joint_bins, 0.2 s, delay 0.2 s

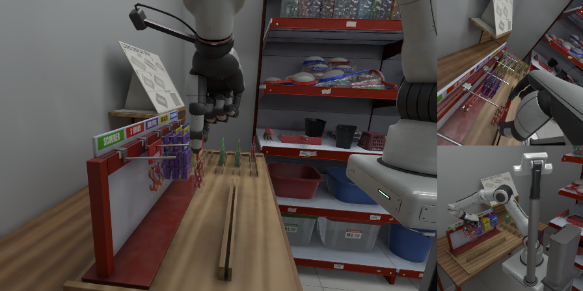R joints -29 27 90 -65 99 101, 605 139 245, 6 -2 -100, -1 -100 2, 43, tips 22 22 177, 22 109 178, 9 64 89, -14 60 80, -31 60 73. Torso joints 588. Base. Camera 518 644 356, 9 -97 -24, -99 -10 4

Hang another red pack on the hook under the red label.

128 128 127 128 128 128 51 128 128 128 128 128 128 128 128 128 128 128 128 128 128 128 128 128 128 128
